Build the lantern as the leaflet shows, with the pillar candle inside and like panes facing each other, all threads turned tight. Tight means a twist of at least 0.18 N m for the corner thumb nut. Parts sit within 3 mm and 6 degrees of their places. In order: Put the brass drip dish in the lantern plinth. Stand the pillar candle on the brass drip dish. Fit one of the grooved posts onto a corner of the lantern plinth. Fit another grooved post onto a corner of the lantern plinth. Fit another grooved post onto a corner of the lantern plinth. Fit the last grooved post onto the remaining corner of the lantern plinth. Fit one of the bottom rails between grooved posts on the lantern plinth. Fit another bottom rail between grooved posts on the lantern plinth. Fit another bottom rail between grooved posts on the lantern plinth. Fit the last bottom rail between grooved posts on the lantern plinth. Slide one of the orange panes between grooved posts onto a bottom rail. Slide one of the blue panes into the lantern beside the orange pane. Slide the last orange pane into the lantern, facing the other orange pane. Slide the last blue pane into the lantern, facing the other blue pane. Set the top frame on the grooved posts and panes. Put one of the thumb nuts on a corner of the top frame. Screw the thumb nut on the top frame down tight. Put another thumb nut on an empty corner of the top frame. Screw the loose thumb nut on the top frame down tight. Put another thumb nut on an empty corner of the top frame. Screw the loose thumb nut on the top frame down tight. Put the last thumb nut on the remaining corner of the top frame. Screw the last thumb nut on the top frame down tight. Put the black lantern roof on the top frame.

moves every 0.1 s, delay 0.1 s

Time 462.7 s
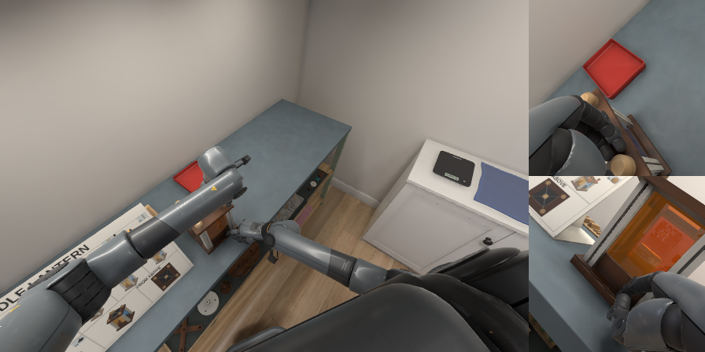C549 R480699340468594513413466535000t535577594i530610621m506540565r487537560e572620272 L466651351522595478568469434029t517476623i526430625m506431625r487460566e421598270

Ri500489503 L500501501499504500500t500495500i500505500m500505500
Ri500488503 L499501501499506500500t500496500i500505500m500505500
Ri500488503 L500502501500520500500t500502500i500500499m500503500
Ri500488504 L502502501500541500500t500496499i500503499m500501499
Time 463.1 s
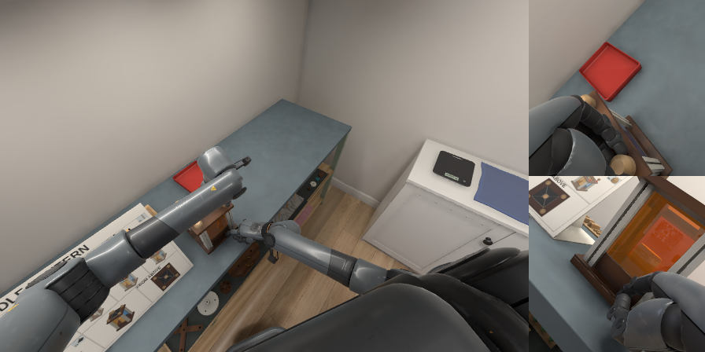C549 R480699340468594513413466535000t535577594i530610620m506540565r487537560e572620272 L466651351519595476562469428019t517471624i525436625m506435625r487460566e421598270

Ri500489504 L503502501500553500500t500491498i500504499m500501499r500500498e478485500
Ri500489504 L503502500499557499500t501488497i499507499m500503499r500500497
Ri500489504 L502501499499558499500m500503499
Ri500489503 L502502499499558499500m500504498r500500497
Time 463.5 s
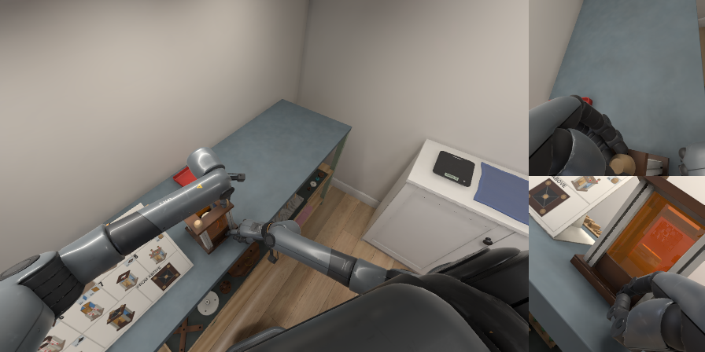C549 R480699340468594513413466535000t535577594i530610621m506540565r487537560e572620273 L466651351497595469492468405019t517470623i525435625m506435625r487460564e413592271

Ri500488503 L502502498500558499500r500500497
Ri500489503 L501502498500558499500
Ri500489503 L500502497499558500500r500500497
Ri500489504 L500502497499558500500
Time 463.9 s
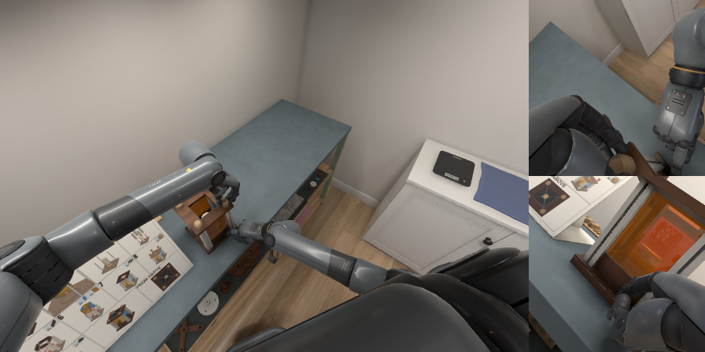C549 R480699340468594513413466535000t535577594i530610620m506540565r487537560e572620272 L466651350472595485417469454018t517470623i525435625m506435624r487460561e412584275

Ri500489504 L499503497499558500500
Ri500488504 L498502497499557500500r500499498
Ri500488504 L497502498499557500500
Ri500488503 L496503498498557500500
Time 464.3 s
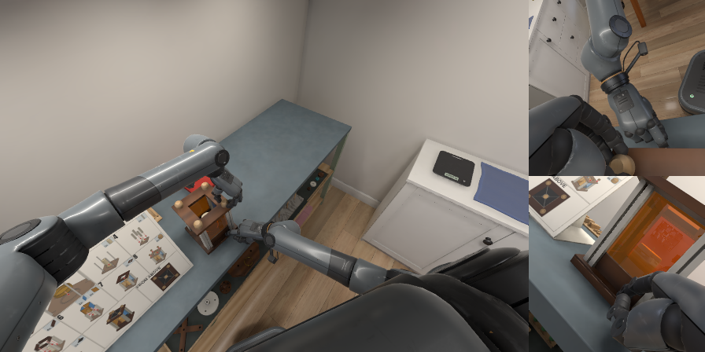C549 R479699340468594513413466535000t535577594i530611621m506540565r487537560e572620272 L466651350470595509408468525018t516470623i525436625m506435624r487459558e416580280

Ri500488503 L496502499499557500500m500504499r500499499
Ri500488503 L496502500499557500500
Ri500488504 L496502501499557501500e517490509
Ri500488504 L496502501500557501500e511490508
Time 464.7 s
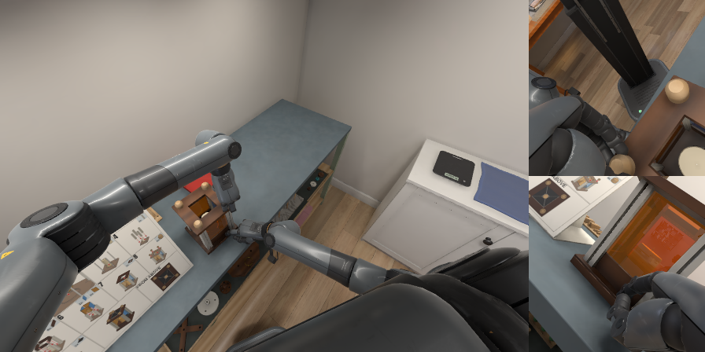C549 R479699340468594513413466535000t535577594i530610620m506540565r487537560e572620272 L465651350487595528460469586018t516470623i525436625m506436624r487458557e425577285

Ri500488504 L496502502500557500500e505491505
Ri500488504 L496502503499558500500
Ri500488504 L497502503499543501500
Ri500488504 L499502502500519501500
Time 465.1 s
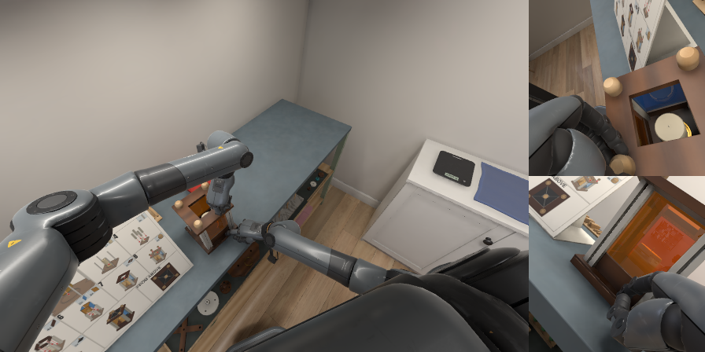C549 R479699340468594513413466535000t535577594i530610621m506540565r487537560e572620273 L465651351514595527543470585018t517471623i525436625m506436624r487458557e428572288

Ri500488504
Ri500488503
Ri500488503 Lm500503499r500499499
Ri500488503 L499502502500499500500t500495499i500503499m500501500
Ri500488504 Lt500501500i500499500m500499500r500501500
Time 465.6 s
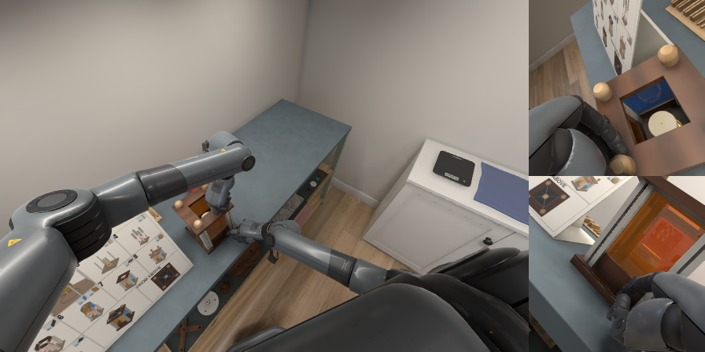C549 R479699340468594513413466535000t535577594i530610620m506540565r487537560e572620272 L465651351515595526546470583018t517471623i525436625m506436624r486458557e428572288

Ri500488504 L500502502500497500500r500501501
Ri500488504 L500502502500494500500t500502500i500498500m500498500
Ri500488504 L500501501501480500500t500502500i500498500m500497500
Ri500488504 L501500500501459500500t500503500i500496500m500496500
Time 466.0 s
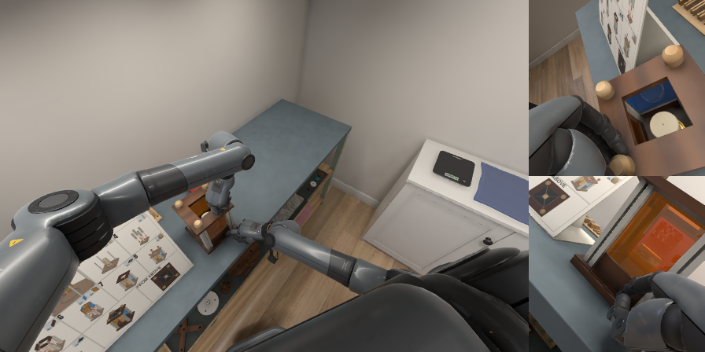C549 R479699340468594513413466535000t535577594i530610621m506540565r487537560e572620272 L465651351510595529533469589023t516473624i525434625m506434624r487458557e428573287

Ri500488503 L502500500500446500500t501504500i501494500m500495500r500501504
Ri500488503 L503500501500444500500i500496500r500501505e496505497
Ri500488503 L502501501500443500500m500499500r500501505
Ri500489504 L501500502500443500500r500501505
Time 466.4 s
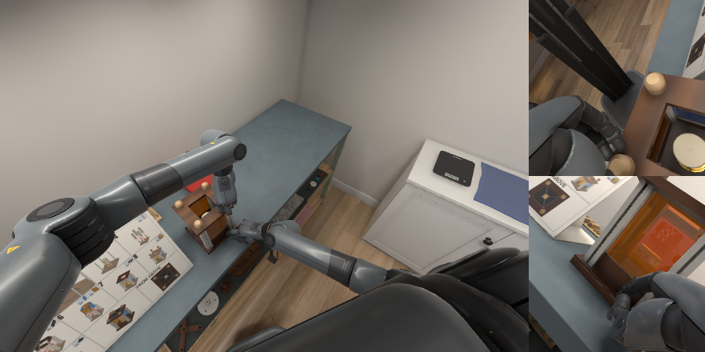C549 R479699340468594513413466535000t535577594i529610620m506540565r487537560e572620272 L465651350485595527455469584031t517477624i526429625m506429624r487459562e426576285

Ri500489504 L501501502500443500500r500500504e481507491
Ri500489504 L502500502500443500500r500500503
Ri500488503 L501501503500443500500r500500502
Ri500488503 L500501504501443500500
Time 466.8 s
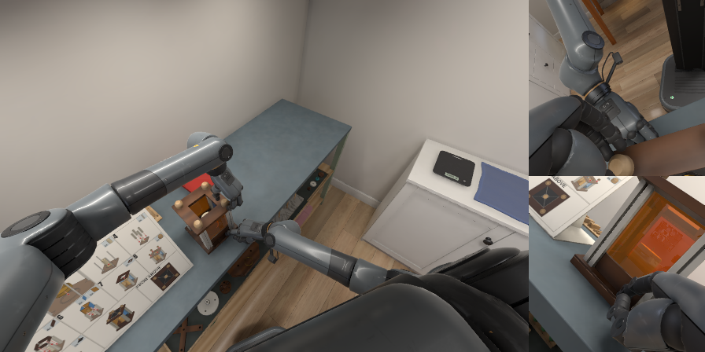C549 R480699340468594513413466535000t535577594i530610621m506540565r487537560e572620272 L466651350469595505407468520031t517477624i526429625m506430624r487460566e418580281

Ri500488503 L500500504501443500500
Ri500489504 L500500503501443500500e483508486
Ri500489504 L500501503501443500500
Ri500489504 L499501504501443500500
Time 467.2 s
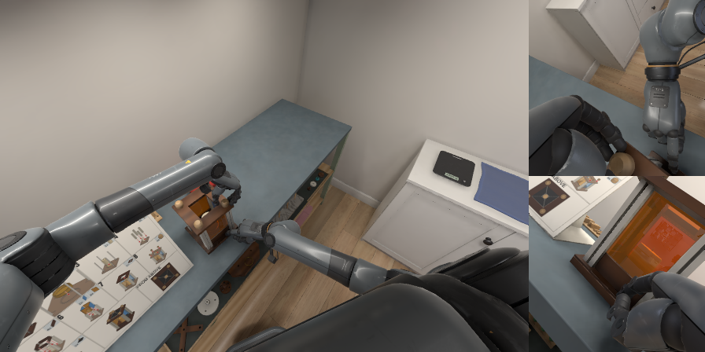C549 R480699340468594513413466535000t535577594i530610621m506540565r487537560e572620272 L466651350473595483420468450031t517477624i526429625m506430624r487460567e412583276

Ri500488503 L499501504501443500500
Ri500488503 L498501503501443500500
Ri500488503 L497501502500443500500
Ri500489504 L497501502500443500500e513514497
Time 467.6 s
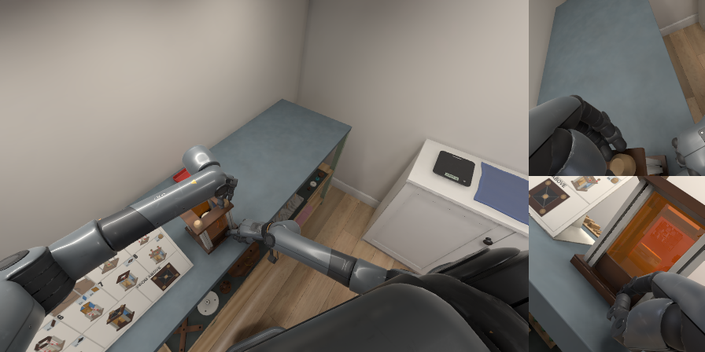C549 R480699340468594513413466535000t535577594i529610620m506540565r487537560e572620272 L466651351499595468497468405031t517477624i526429625m506430624r487460567e412591271

Ri500489504 L498501501500443501500
Ri500489504 L498501501500443501500
Ri500488503 L498501500500458501500
Ri500488503 L499501500500482501500
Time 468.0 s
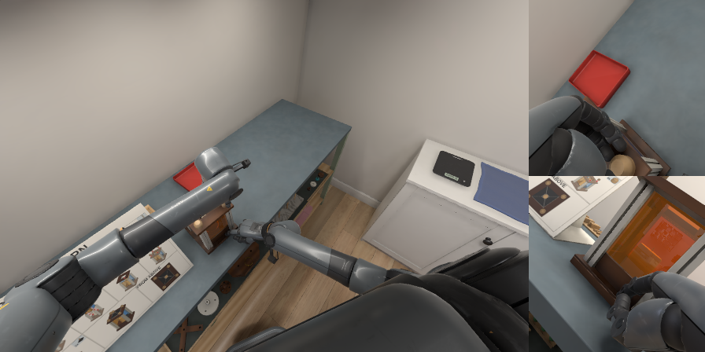C549 R480699340468594513413466535000t535577594i530610621m506540565r487537560e572620273 L466651351521595476561469427031t517477624i526429625m506430624r487460567e418596270

Ri500488503
Ri500488504 L499501501499500501500
Ri500488504
Ri500489504 Lt500499500i500502499
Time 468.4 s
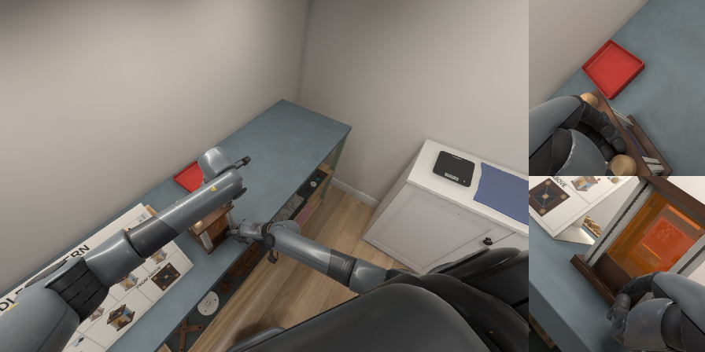C549 R480699340468594513413466535000t535577594i530610620m506540565r487537560e572620273 L466651351522595478568469433031t517477624i526429625m506430624r487460567e421597270

Ri500489504 L500500501500501500500t500495500i499507499m500505500
Ri500488504 L500501501500502500500i499506500
Ri500488504 L499501501500503500500t500495500
Ri500488503 L499501501500505500500t500496500i500499500m500505500
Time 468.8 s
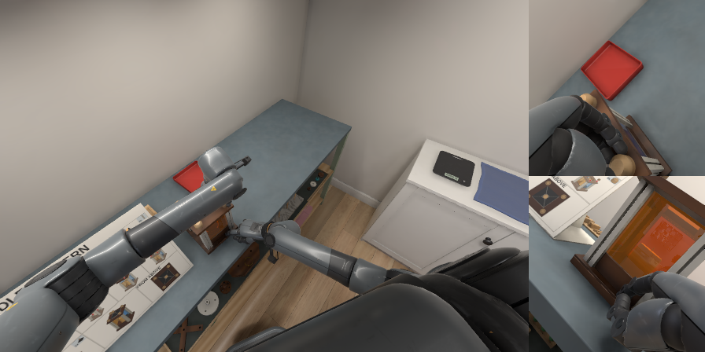C549 R480699340468594513413466535000t535577594i530610621m506540565r487537560e572620273 L466651351521595478566469432022t517473624i525434625m506434624r487460567e420597270

Ri500488503 L501502501500520500500t500496500m500505500e489494500
Ri500488503 L502502501500541500500t500499500m500502500
Ri500489503 L503502501499554499500t500497499i500504500m500501499
Ri500489504 L504502500499557499500t500493498i499506499m500502498r500500498
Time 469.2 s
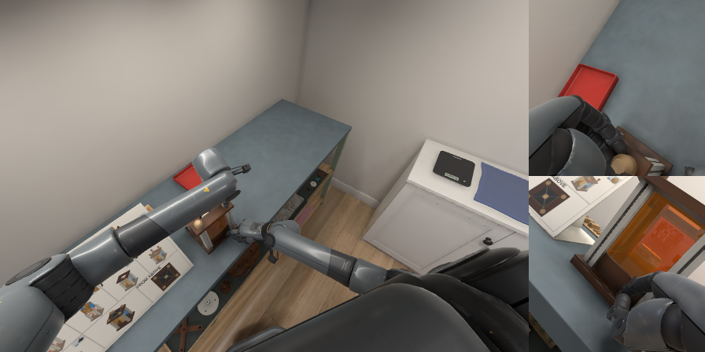C549 R480699340468594513413466535000t535577594i529609621m506540565r487537560e572620273 L466651351506595469521469407020t517471624i525434625m506436625r487460567e414593271

Ri500489504 L504502500500557500500t500490497i499507499m500504498r500500497e486483504
Ri500489504 L503502499500557500500
Ri500489503 L502502498499557500500r500500497
Ri500489503 L501502498499557499500r500500497
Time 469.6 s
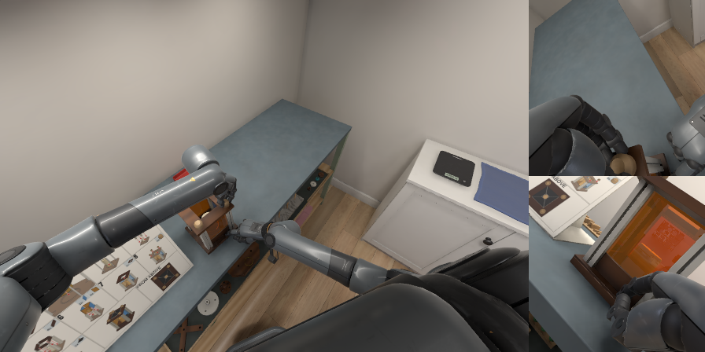C549 R480699340468594513413466535000t535577594i530610621m506540565r487537560e572620272 L466651351483595473451469418018t517470623i525435625m506435624r487460564e410587272

Ri500489503 L500502497499557499500
Ri500489503 L499502497499558500500r500500497
Ri500489503 L498502497499558500500
Ri500489503 L498502497499557500500
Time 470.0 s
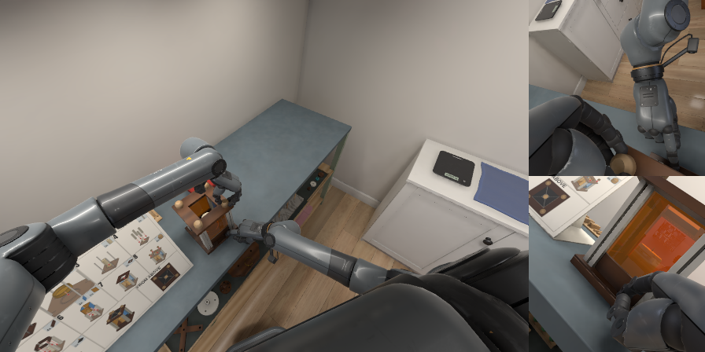C549 R479699340468594513413466535000t535577594i530610620m506540565r487537560e572620272 L466651350469595496406469485018t516470623i525435625m506435624r487460560e413581277

Ri500489504 L497502497499557500500t502492498r500499498
Ri500489504 L496502498499557500500
Ri500489504 L495502499499557501500
Ri500488504 L495502499499557501500t502491498r500499498
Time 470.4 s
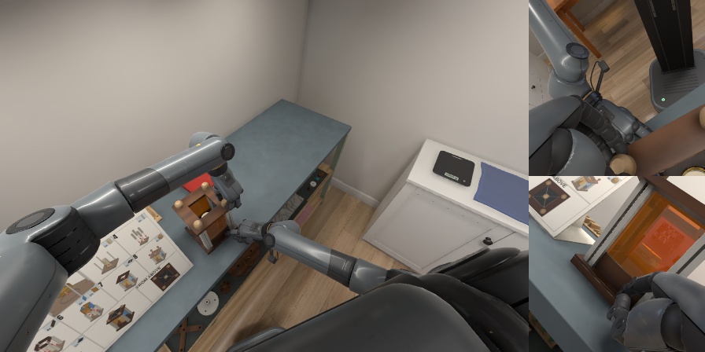C549 R479699340468594513413466535000t535577594i530611620m506540565r487537560e572620272 L466651350477595521428469562018t517470623i525436625m506436624r487459558e421578283

Ri500488504 L494502500499557501500e515490508
Ri500488504 L494502502500558501500e511490507
Ri500488504 L494501503500557501500e507492505
Ri500488504 L495501504500557501500e502493503
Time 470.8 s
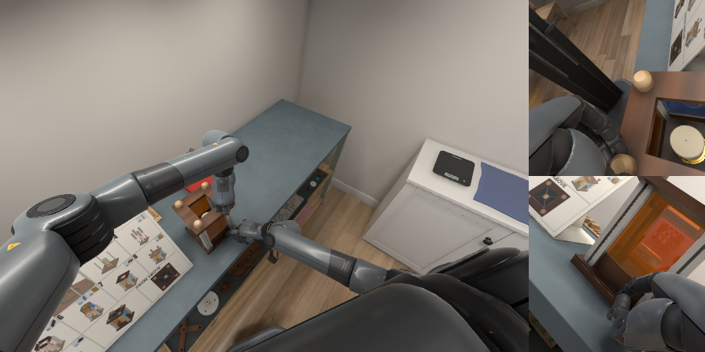C549 R479699340468594513413466535000t535577594i530611621m506540565r487537560e572620273 L465651350504595530512469594018t517470623i525436625m506436624r487458556e428573288

Ri500487504 L496502504500542501500
Ri500488504 L497502503500518500500
Ri500488503 L498502503500504500500
Ri500488503
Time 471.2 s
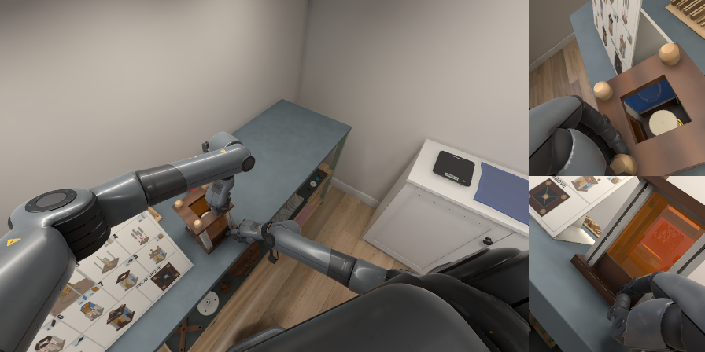C549 R479699340468594513413466535000t535577594i530610621m506540565r487537560e572620273 L465651351515595526547469583018t517470623i525436625m506436624r487458556e427572288

Ri500488503 L499501502500500500500
Ri500488503
Ri500488504
Ri500488504
Ri500488504
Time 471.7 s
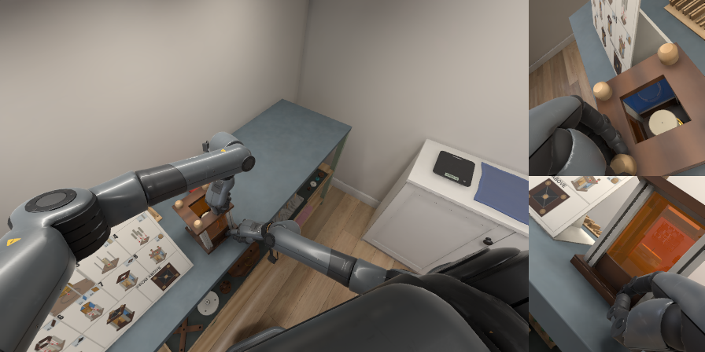C549 R479699340468594513413466535000t535577594i530610621m506540565r487537560e572620273 L465651350516595526547470583018t517470623i525436625m506436624r487458556e427572288

Ri500488504 L499501501500500500500
Ri500488503
Ri500488503
Ri500489503
Ri500489504 Lt501494499i500504499m500502500r500499500
Ri500488504 L499501502500499500500t500499500i500501500m500501500r500499500
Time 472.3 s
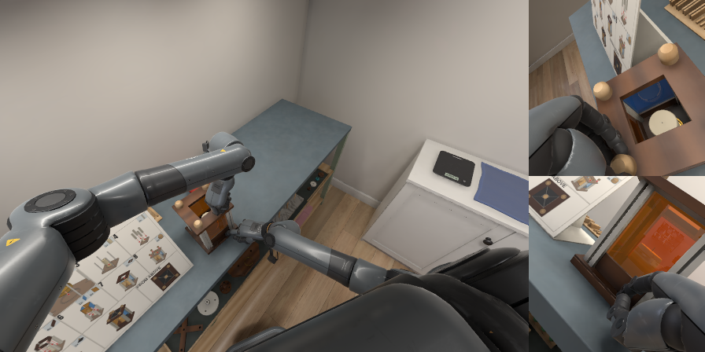C549 R479699340468594513413466535000t535577594i530610620m506540565r487537560e572620272 L465651350516595526547470583018t517470623i525436625m506436624r487458556e427572288

Ri500488504 L499502503500497501500t500501500i500499500m500499500r500501500
Ri500488504 L499502503500495501500t500501500i500498500m500498500r500501500
Ri500488504 L500502502500488500500t500502500i500498500m500497500
Ri500488504 L501501501501468500500t500502500i500497500m500497500
